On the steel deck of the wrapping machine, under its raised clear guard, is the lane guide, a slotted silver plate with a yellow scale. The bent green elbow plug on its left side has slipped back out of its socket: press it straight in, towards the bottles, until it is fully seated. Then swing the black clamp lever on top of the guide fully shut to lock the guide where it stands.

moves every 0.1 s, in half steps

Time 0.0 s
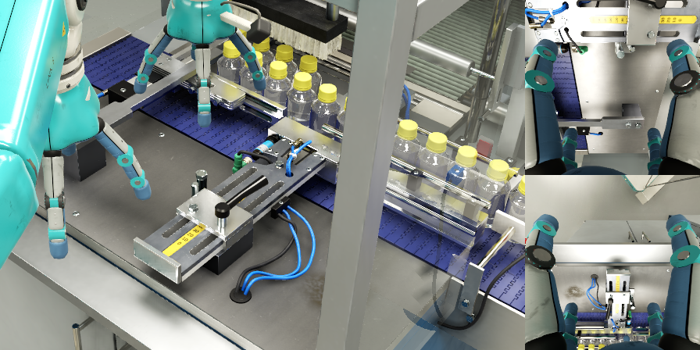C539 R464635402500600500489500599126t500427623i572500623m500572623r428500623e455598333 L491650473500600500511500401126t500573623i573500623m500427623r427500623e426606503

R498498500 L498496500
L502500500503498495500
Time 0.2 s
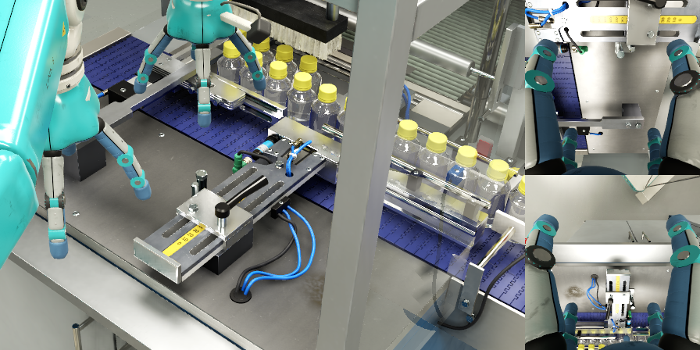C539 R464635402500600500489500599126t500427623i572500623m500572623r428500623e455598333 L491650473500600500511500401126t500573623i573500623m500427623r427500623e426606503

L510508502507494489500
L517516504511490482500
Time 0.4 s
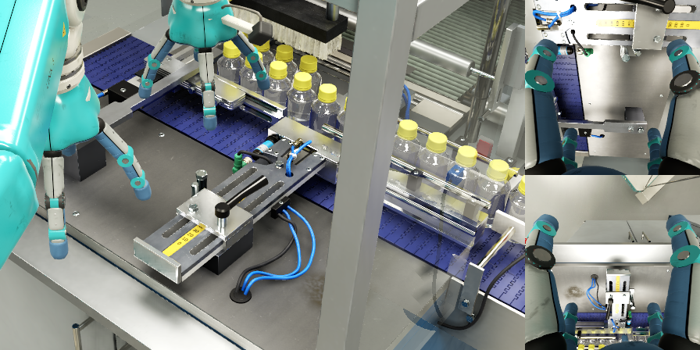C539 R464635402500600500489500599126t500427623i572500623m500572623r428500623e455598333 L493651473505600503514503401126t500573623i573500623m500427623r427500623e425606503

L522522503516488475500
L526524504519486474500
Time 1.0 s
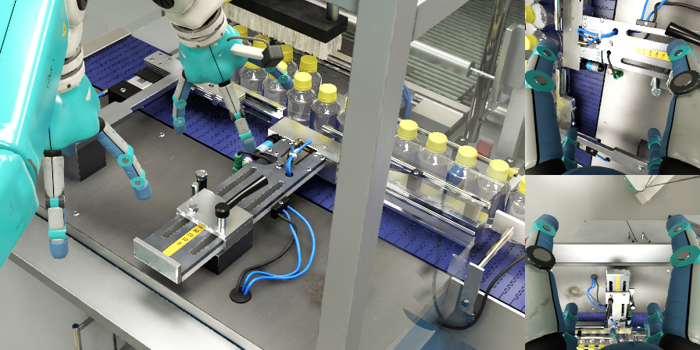C539 R464635402500600500489500599126t500427623i572500623m500572623r428500623e455598333 L502659475530593522529513405126t500573623i573500623m500427623r427500623e425610503

hold
hold
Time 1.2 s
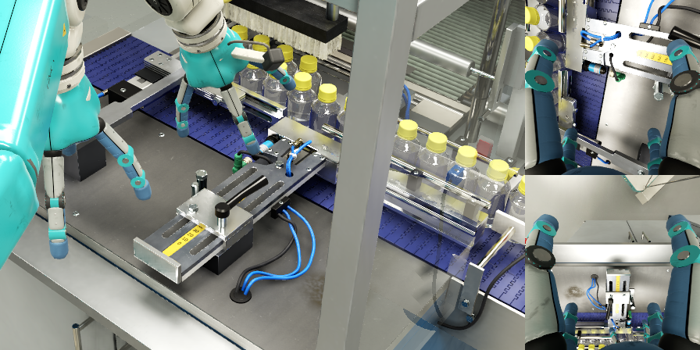C539 R464635402500600500489500599126t500427623i572500623m500572623r428500623e455598333 L502659475531592523530514406126t500573623i573500623m500427623r427500623e425610503

hold
hold
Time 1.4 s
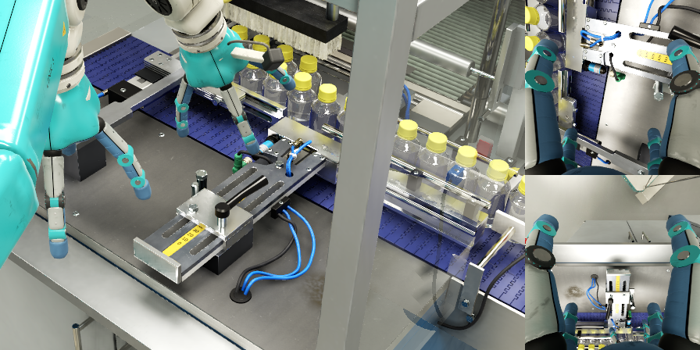C539 R464635402500600500489500599126t500427623i572500623m500572623r428500623e455598333 L502659475531592523530514405126t500573623i573500623m500427623r427500623e425610503

hold
L496494499
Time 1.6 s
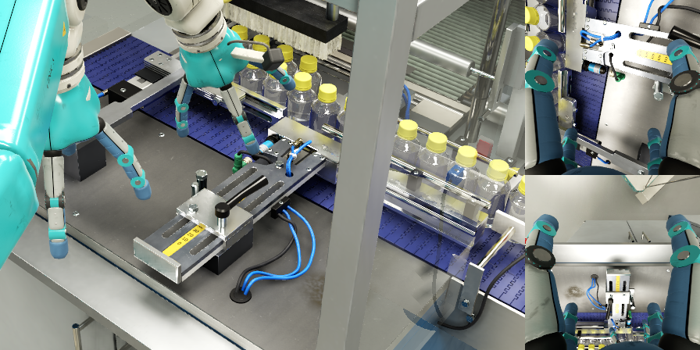C539 R464635402500600500489500599126t500427623i572500623m500572623r428500623e455598333 L502659475531592523530514405126t500573623i573500623m500427623r427500623e425610503

hold
hold
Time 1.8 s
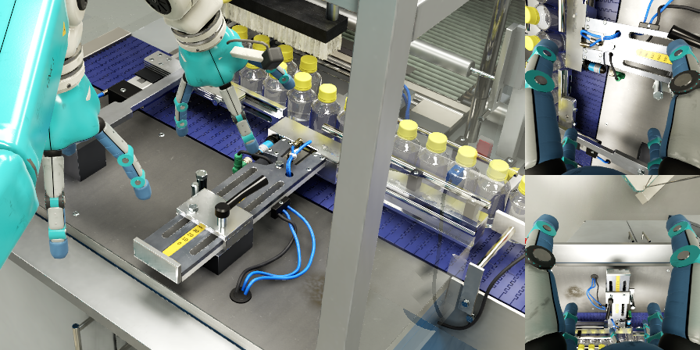C539 R464635402500600500489500599126t500427623i572500623m500572623r428500623e455598333 L502659475531592523530514405126t500573623i573500623m500427623r427500623e425610503

hold
L488506518503498505500
